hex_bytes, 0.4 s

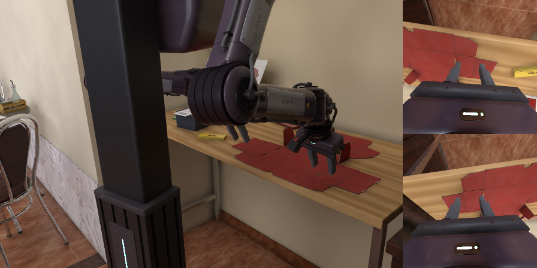R 312 413 855, 26 91 32, -62 -10 78, 44. L 113 413 1111, 37 91 18, -62 10 78, 44. Base. Camera 481, -2 33 94, 100 6 0

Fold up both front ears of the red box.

88A7D597980080080098987E82C98080080080099B800800800
